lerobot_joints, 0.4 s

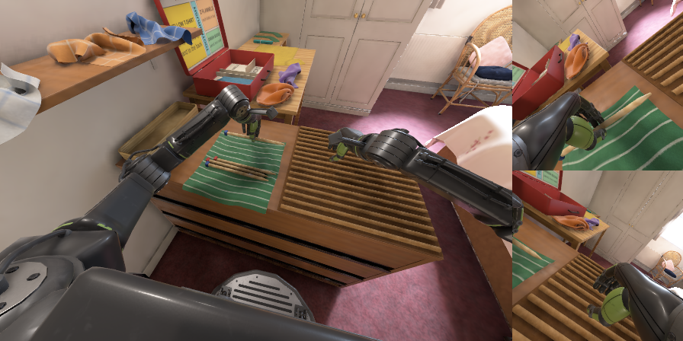R joints 70 49 -72 115 36 -67 71, 550 -147 779, 25 18 -95, 97 0 25, 30, tips 15 24 124, 21 69 125, 4 69 125, -13 70 122, -27 72 109. L joints 60 26 -48 88 37 -83 36, 609 131 752, 1 -2 -100, -99 11 -2, 7, tips 16 -34 124, 21 -57 125, 4 -57 125, -13 -56 121, -27 -53 110. Torso joints 210. Base. Head 12 50. Camera 98 16 1174, 63 13 -77, 21 -98 0
{"right_j1.pos": 70.5, "right_j2.pos": 49.0, "right_j3.pos": -71.8, "right_j4.pos": 115.0, "right_j5.pos": 36.4, "right_j6.pos": -67.3, "right_j7.pos": 71.2, "right_grip.pos": 31, "right_thumb_x.pos": 14.6, "right_thumb_y.pos": 24.2, "right_thumb_z.pos": 124.2, "right_index_x.pos": 20.9, "right_index_y.pos": 69.5, "right_index_z.pos": 125.3, "right_middle_x.pos": 4.0, "right_middle_y.pos": 69.2, "right_middle_z.pos": 125.4, "right_ring_x.pos": -12.7, "right_ring_y.pos": 70.2, "right_ring_z.pos": 121.8, "right_little_x.pos": -27.5, "right_little_y.pos": 71.8, "right_little_z.pos": 109.2, "left_j1.pos": 60.3, "left_j2.pos": 25.7, "left_j3.pos": -47.6, "left_j4.pos": 88.1, "left_j5.pos": 37.3, "left_j6.pos": -83.2, "left_j7.pos": 36.0, "left_grip.pos": 8, "left_thumb_x.pos": 15.8, "left_thumb_y.pos": -34.4, "left_thumb_z.pos": 124.2, "left_index_x.pos": 20.5, "left_index_y.pos": -56.6, "left_index_z.pos": 125.2, "left_middle_x.pos": 4.2, "left_middle_y.pos": -56.9, "left_middle_z.pos": 125.2, "left_ring_x.pos": -13.0, "left_ring_y.pos": -56.4, "left_ring_z.pos": 121.2, "left_little_x.pos": -27.5, "left_little_y.pos": -53.1, "left_little_z.pos": 109.5, "t1.pos": 209.7, "forward.pos": 0.0, "left.pos": 0.0, "turn_left.pos": 0.0, "pan.pos": 11.9, "tilt.pos": 50.0}

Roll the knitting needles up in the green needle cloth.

{"right_j1.pos": 70.5, "right_j2.pos": 48.9, "right_j3.pos": -71.9, "right_j4.pos": 114.9, "right_j5.pos": 36.4, "right_j6.pos": -67.3, "right_j7.pos": 71.2, "right_grip.pos": 31, "right_thumb_x.pos": 14.8, "right_thumb_y.pos": 23.9, "right_thumb_z.pos": 124.2, "right_index_x.pos": 20.9, "right_index_y.pos": 69.5, "right_index_z.pos": 125.3, "right_middle_x.pos": 4.0, "right_middle_y.pos": 68.6, "right_middle_z.pos": 125.3, "right_ring_x.pos": -12.7, "right_ring_y.pos": 70.2, "right_ring_z.pos": 121.8, "right_little_x.pos": -27.6, "right_little_y.pos": 71.4, "right_little_z.pos": 109.2, "left_j1.pos": 53.7, "left_j2.pos": 34.2, "left_j3.pos": -45.3, "left_j4.pos": 106.8, "left_j5.pos": 38.7, "left_j6.pos": -89.4, "left_j7.pos": 41.1, "left_grip.pos": 0, "left_thumb_x.pos": 16.2, "left_thumb_y.pos": -45.6, "left_thumb_z.pos": 120.5, "left_index_x.pos": 20.2, "left_index_y.pos": -49.5, "left_index_z.pos": 122.6, "left_middle_x.pos": 4.2, "left_middle_y.pos": -52.9, "left_middle_z.pos": 123.2, "left_ring_x.pos": -12.0, "left_ring_y.pos": -55.4, "left_ring_z.pos": 121.2, "left_little_x.pos": -27.4, "left_little_y.pos": -53.1, "left_little_z.pos": 109.5, "t1.pos": 209.7, "forward.pos": -0.1, "left.pos": 0.0, "turn_left.pos": 0.0, "pan.pos": 11.8, "tilt.pos": 50.0}
